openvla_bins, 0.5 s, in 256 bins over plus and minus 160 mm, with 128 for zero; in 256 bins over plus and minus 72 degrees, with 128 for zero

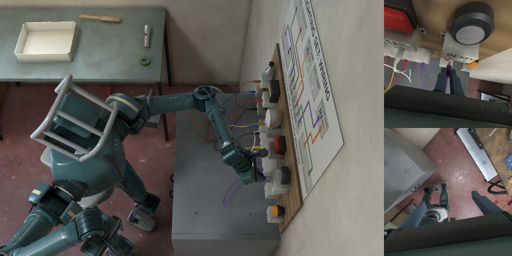R -243 344 1062, 1 52 85, -47 75 -46, 110. L 257 184 1377, 58 45 68, -3 85 -53, 11. Base. Camera 2421, -1 -52 -85

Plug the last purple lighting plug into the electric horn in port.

128 128 128 128 128 128 255 148 128 128 128 129 128 1 128 128 128
